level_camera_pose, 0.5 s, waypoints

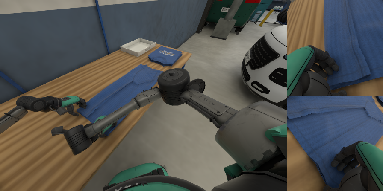R -180 491 198, 0 100 1, 15 -1 99, 39, tips 15 19 125, 21 73 125, 4 74 125, -12 75 121, -28 76 109. L -359 490 310, 0 100 1, -32 0 -95, 40, tips 15 -19 124, 21 -74 125, 4 -74 125, -12 -75 121, -28 -77 109. Base. Head -15 42. Camera 508, 2 74 67, 100 -3 0
R455623299500600501515499599039t500500500i500500500m500500500r500500500l500500500 L410623327500600501468500405040t500500500i500500500m500500500r500500500l500500500 B500500500 E500500

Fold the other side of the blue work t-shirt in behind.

R455624299501600506515494599028t500507500i500494501m500495501r500496500l500494500 L410624327502600506468506405030t500495500i500504500m500505500r500506500l500506500
